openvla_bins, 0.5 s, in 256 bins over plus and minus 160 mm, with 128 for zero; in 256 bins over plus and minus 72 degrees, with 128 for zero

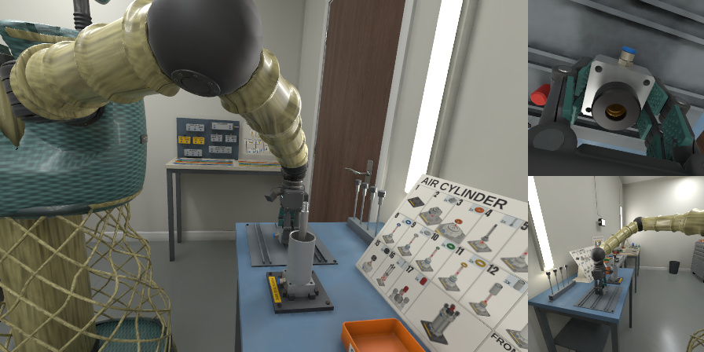R 75 177 752, -6 97 22, -13 -23 97, 60. Base. Camera 376, 6 -97 -22

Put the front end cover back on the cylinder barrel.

130 101 120 128 128 128 113 128 128 128
